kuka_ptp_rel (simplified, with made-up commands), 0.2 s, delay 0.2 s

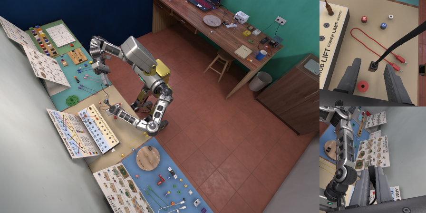R joints 122 43 -77 105 -53 45 -63, 389 19 483, 25 91 -35, 56 16 81, 11. L joints 95 37 -96 106 -70 50 -28, 423 -7 138, 0 -63 -78, -100 0 -1, 40. Torso joints 306. Base. Camera 517 623 1245, -34 -32 -88, -78 62 8

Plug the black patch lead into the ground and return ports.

R: GRIP(0.0)
L: PTP_REL {A1 -0.29, A2 0.16, A3 0.24, A4 -0.13, A5 0.36, A6 0.03, A7 -0.68}
